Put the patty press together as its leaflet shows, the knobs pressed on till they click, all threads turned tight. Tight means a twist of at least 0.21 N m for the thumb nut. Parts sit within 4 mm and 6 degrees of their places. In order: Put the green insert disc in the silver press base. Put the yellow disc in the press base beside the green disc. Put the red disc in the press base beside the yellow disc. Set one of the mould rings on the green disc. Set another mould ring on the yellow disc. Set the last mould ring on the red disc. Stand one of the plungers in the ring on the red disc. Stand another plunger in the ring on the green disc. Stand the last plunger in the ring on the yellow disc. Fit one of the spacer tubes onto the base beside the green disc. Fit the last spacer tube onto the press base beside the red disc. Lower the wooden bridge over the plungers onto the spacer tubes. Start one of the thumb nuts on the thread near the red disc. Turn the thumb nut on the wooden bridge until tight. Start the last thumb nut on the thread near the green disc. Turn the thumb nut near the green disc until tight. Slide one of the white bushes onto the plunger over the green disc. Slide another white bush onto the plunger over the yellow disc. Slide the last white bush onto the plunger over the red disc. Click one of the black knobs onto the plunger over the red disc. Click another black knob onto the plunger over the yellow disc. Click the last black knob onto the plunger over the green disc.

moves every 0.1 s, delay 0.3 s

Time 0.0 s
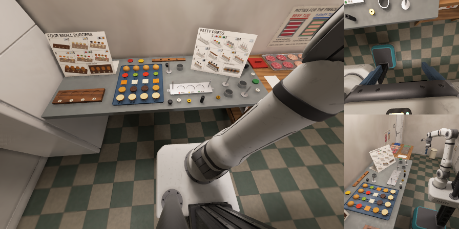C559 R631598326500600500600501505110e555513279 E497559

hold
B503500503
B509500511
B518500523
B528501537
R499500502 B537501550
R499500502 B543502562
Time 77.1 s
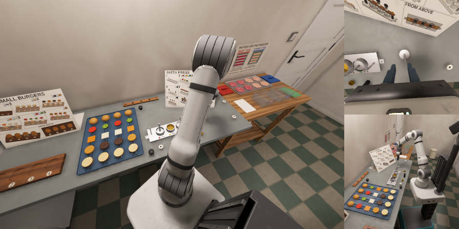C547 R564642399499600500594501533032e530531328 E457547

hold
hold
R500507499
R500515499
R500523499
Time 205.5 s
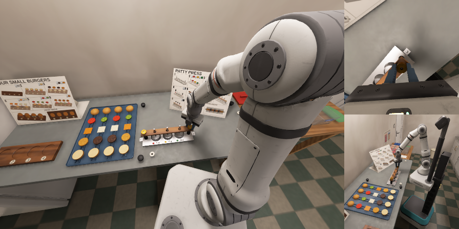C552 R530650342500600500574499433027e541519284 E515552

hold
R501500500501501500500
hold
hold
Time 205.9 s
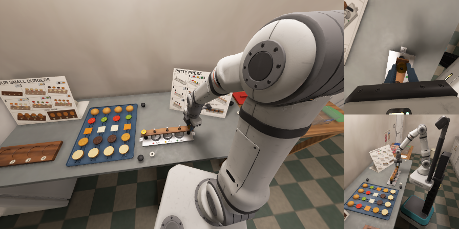C552 R530650342500600500542499409027e541519285 E515552

hold
R501500500501521500500
R501500500501542500500
R501500500501553501500
R501500500501554501500
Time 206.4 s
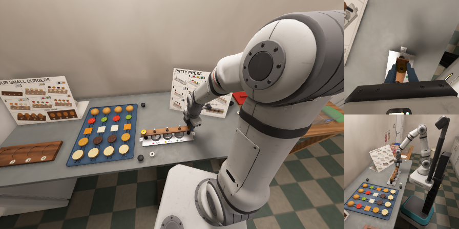C552 R530650342500600500542499409027e541519284 E515552

R501500500501555500500
R501500500500556500500
R500500500500556500500
R500500500500553500500
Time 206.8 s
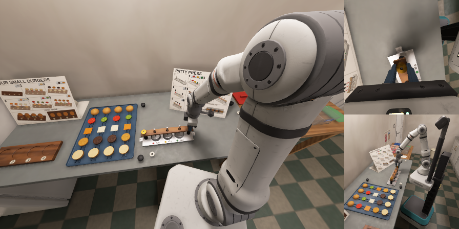C552 R530650342500600500480500402027e541519284 E515552

R500500500500535500500
hold
R500500500501504500500
hold
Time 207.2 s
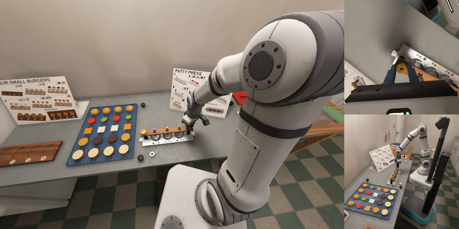C552 R530650341500600500420500441030e541519284 E515552

hold
hold
R500500500500507500500
R500500501500513500500
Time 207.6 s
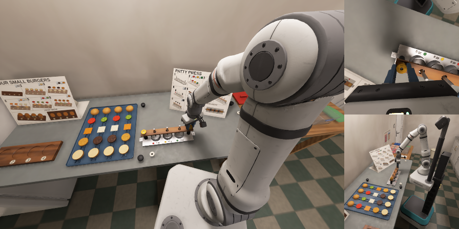C552 R530650341500600500412500452027e541519284 E515552

R500500501500511500500
hold
hold
R501500500500503500510
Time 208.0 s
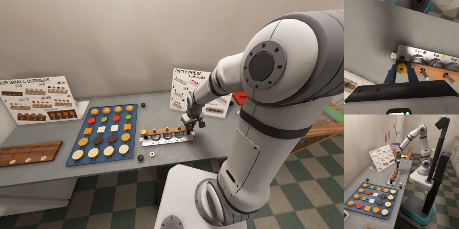C552 R530650341500600500409500460027e541519284 E515552

hold
hold
hold
R500498500
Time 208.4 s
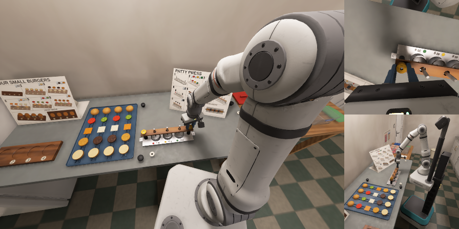C552 R530650342500600500407500463027e541519284 E515552

R500489500
R501481499500499500509
R509481496500492500500
R520488494500483500500
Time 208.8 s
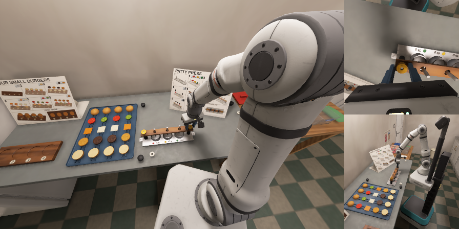C552 R530650342500600500406500465037e541519284 E515552

R531494492500474500500
R538497491500468499500
R541498489500465499500
R542499489500465499500
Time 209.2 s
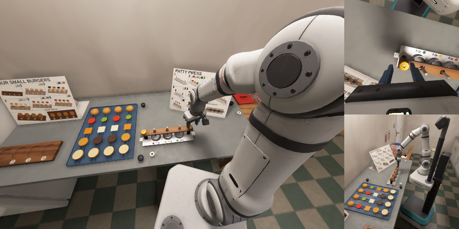C552 R534644340500600500411500454046e544517278 E515552

R542499489500465499500
R542499488500464499500
R541499489500464499500
R541499489500465499500
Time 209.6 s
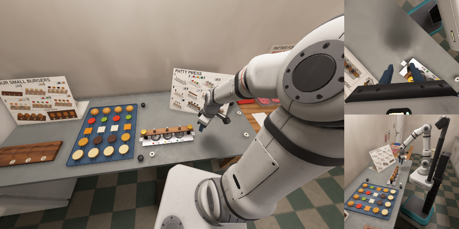C552 R550643336500600500441500419046e548516273 E515552

R542500491499465499500
R542500492499464499500
R542502496500463499500
R542504501500463499500
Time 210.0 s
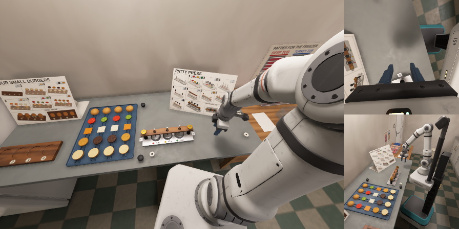C552 R566642332499600501487501401046e551515270 E515552

R543507506500462499500
R544509509499461499500
R545510511500459498500
R545510511500459498500
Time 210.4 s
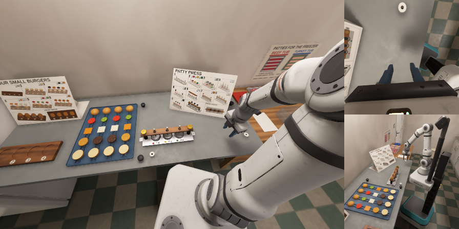C552 R583643330499600501537501407046e556516272 E515552

R545510512500459499500
R545510512500459499500
R543510511500460499500
R539510510500464499500
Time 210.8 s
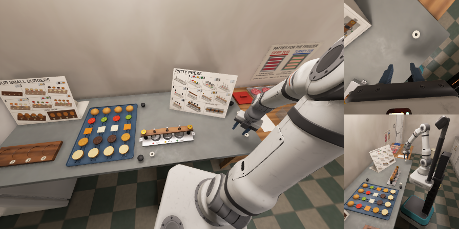C552 R601647333500600500581500441046e566519281 E515552

R532513508500470499500
R524517506500478499500
R513520503500488499500
R504521501
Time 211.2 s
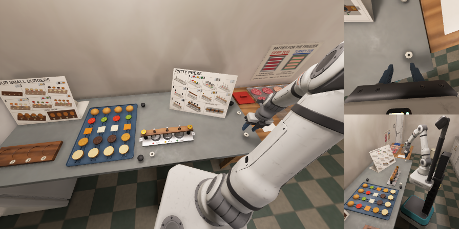C552 R618651338500600500600501492046e577525288 E515552

R500514500500499500500
hold
R500500500
hold
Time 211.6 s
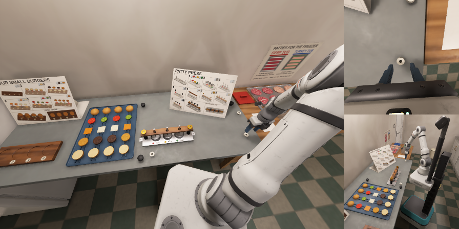C552 R625659339500600500599500512046e584530294 E515552

hold
R499506500
R498512499
R497518499
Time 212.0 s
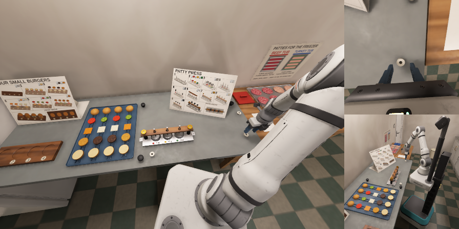C552 R625660339500600500599500513046e584530294 E515552

R498520499
R499517499
R501512500
R500506500
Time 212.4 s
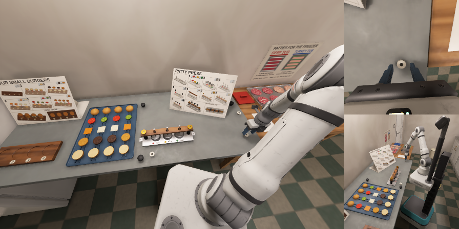C552 R624665339500600500599500513046e586532296 E515552

R500502500
hold
R500499500500500500470
hold
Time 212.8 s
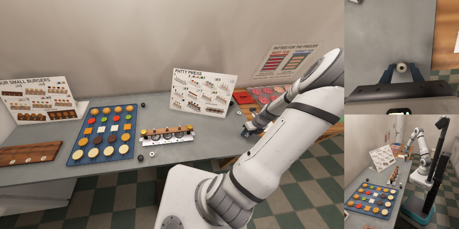C552 R624670339500600500599500513046e588535299 E515552

R500500500
hold
hold
hold
hold
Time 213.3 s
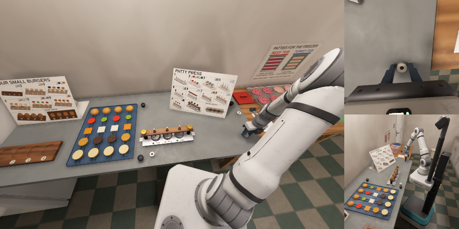C552 R624670339500600500599500513033e588535299 E515552

hold
R500490500
R498477500
R493460500
R488448500
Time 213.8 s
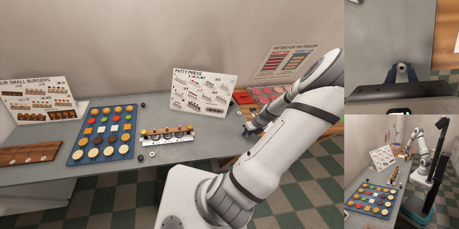C552 R624670339500600500599500513027e588535299 E515552

R485440500
R481438500
R471443500
R460450501
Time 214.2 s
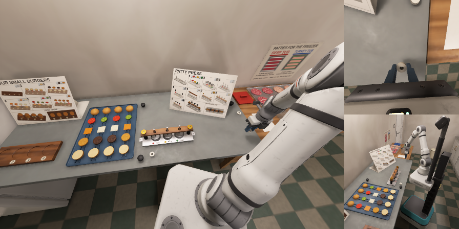C552 R621653339500600500599500513027e581527292 E515552

R449463501
R441476502
R436488502
R433496502
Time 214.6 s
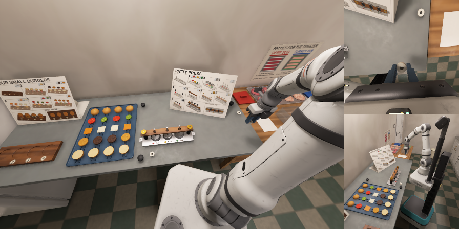C552 R605629340501600500599499513027e562517276 E515552

R433500501
R433501502
R433501502
R432501502
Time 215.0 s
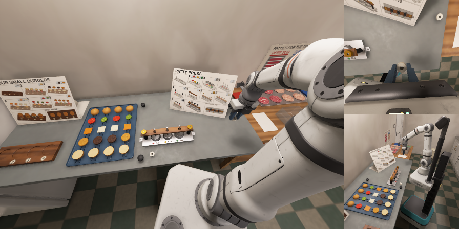C552 R582625340501600500599499513027e554515269 E515552

R432501501
R432501502
R433502502
R433504502
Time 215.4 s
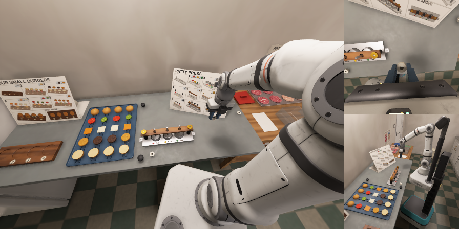C552 R555625341501600500599499513027e549514265 E515552

R436507502
R443511502
R460516501
R477517501
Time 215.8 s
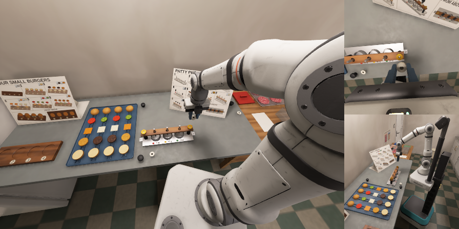C552 R529626342501600500599499513027e545515266 E515552

R490512500
hold
hold
hold
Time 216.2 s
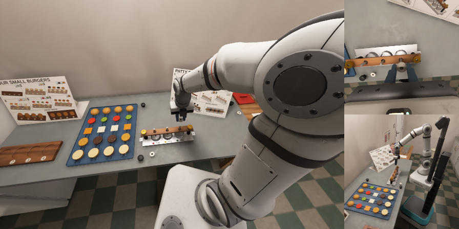C552 R514632342501600500599499513027e540516273 E515552

hold
R501507497
R501514495
R501518495
R500517496
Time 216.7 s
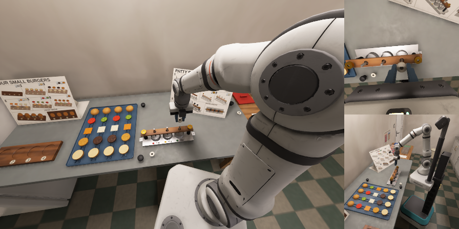C552 R514632342500600500599500513027e540516274 E515552

R500514497
R500510499
hold
R500502500
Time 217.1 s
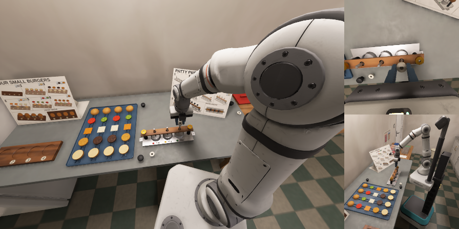C552 R514639340500600500599500513027e539517276 E515552

hold
hold
hold
R500507500
R501514500
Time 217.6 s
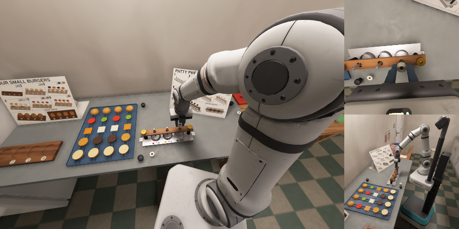C552 R514641340500600500599500513027e538517278 E515552

R501517500
R500515500
R500513499
R500510499
R500505500
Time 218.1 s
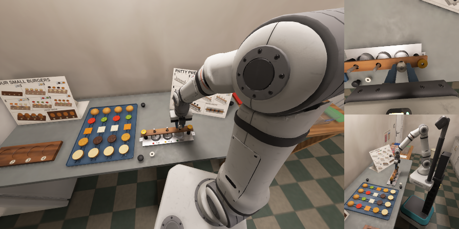C552 R515646340500600500599500513027e537518281 E515552

hold
hold
R500501500
R500503500500500500510
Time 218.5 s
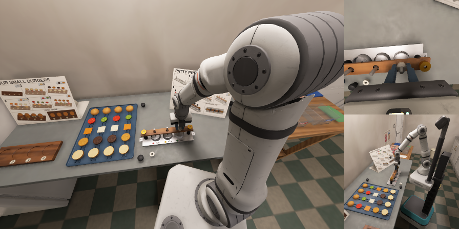C552 R515650340500600500599500513027e536519285 E515552

R500503500500500500509
hold
hold
R500498500
R500488500
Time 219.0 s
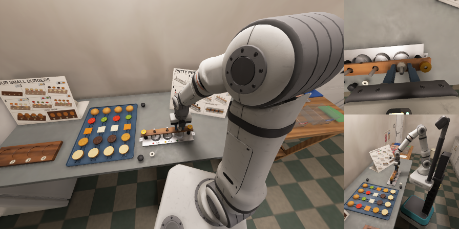C552 R515651340500600500599500513036e535520285 E515552

R502477501
R512468504
R525467509500500500510
R543477517
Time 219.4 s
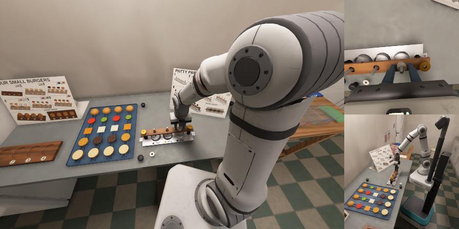C552 R515648340500600500599500513036e536519284 E515552

R557490523
R564498526
R565500526
R565500525
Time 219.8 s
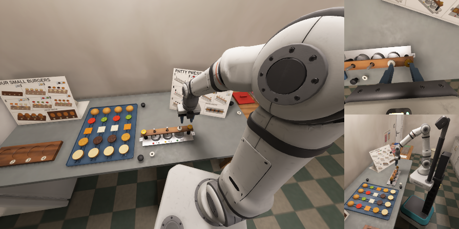C552 R527637345500600500599500513046e541517277 E515552

R565501526
R566501527
R566501526
R565500526
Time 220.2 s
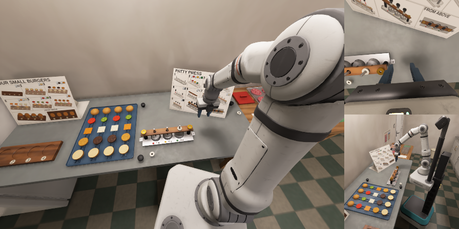C552 R556637356499600500599501513046e550519285 E515552

R565500526
R565501526
R565501526
R565503526
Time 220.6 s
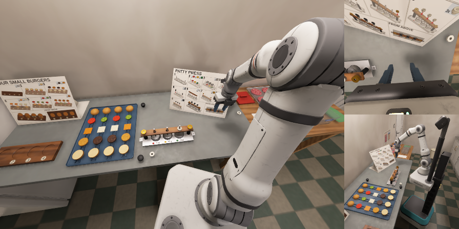C552 R579637365499600500599501513046e557522292 E515552

R565507526
R562518525
R556529523
R543540518
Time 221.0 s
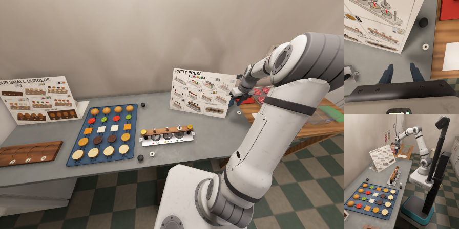C552 R605637376499600500599501513046e570529302 E515552

R530546513
R517540507
R508530504
R503515502
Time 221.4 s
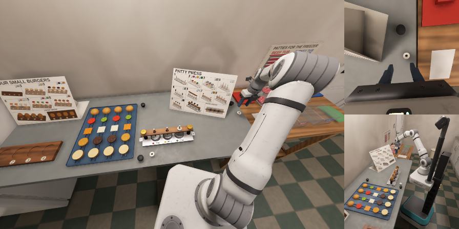C552 R626649383499600500599501513046e583542313 E515552

hold
hold
hold
R499507500
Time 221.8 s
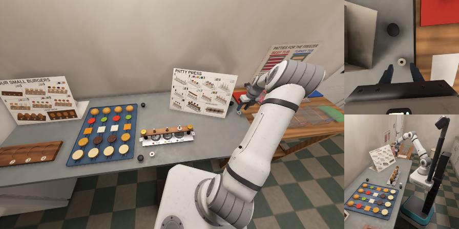C552 R629660385499600500599501513046e588550319 E515552

R499513499
R500519499
R500520499
R500518499
R500513499
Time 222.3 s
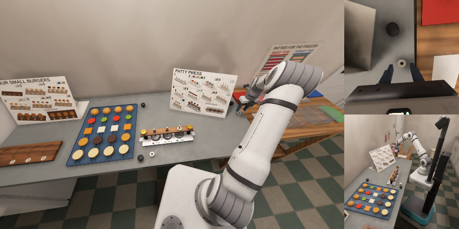C552 R629663385500600500599500513046e589551319 E515552

hold
R500502500
hold
R500500500500500500470
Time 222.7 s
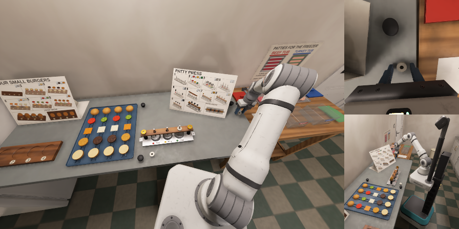C552 R629670385500600500599500513046e590554322 E515552

hold
hold
hold
hold
hold
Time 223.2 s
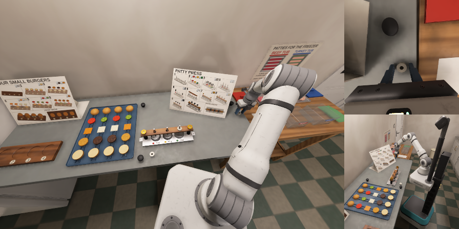C552 R629670385500600500599500513035e590554322 E515552

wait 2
R499489500
R499476500
R500457499
R499444498
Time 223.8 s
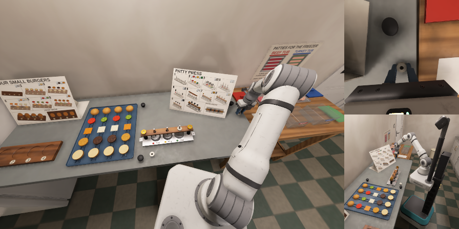C552 R629670385500600500599500513027e590554322 E515552

R491438494
R479441489
R463454481
R450468474
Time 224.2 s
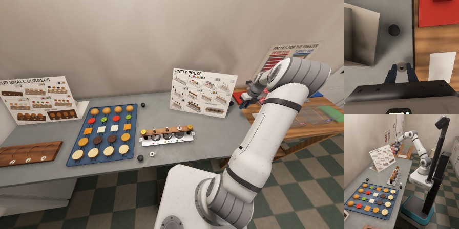C552 R629652384500600500599500513027e587547317 E515552

R443481469
R440487468
R440491468
R439491468
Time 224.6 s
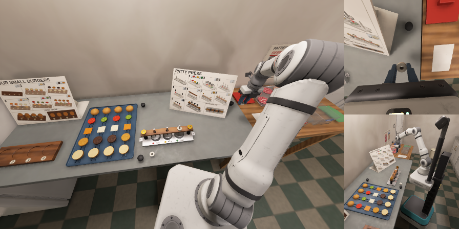C552 R610634375500600501599500513027e572530302 E515552

R439491468
R439492468
R438493471
R436495474
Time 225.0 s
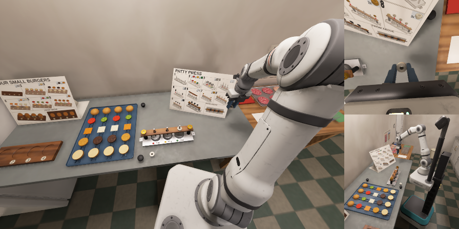C552 R589630363500600500599499513027e562522291 E515552

R434496478
R434498481
R433499484
R432501487
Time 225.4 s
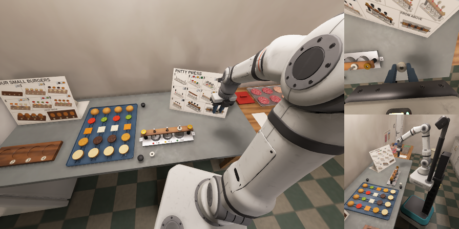C552 R563627352501600500599499513027e552517277 E515552

R431501489
R431502490
R431502490
R431502491
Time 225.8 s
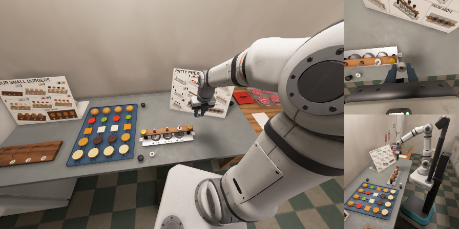C552 R537627346501600500599499513027e546515270 E515552

R433503491
R439506492
R459513494
R481518498
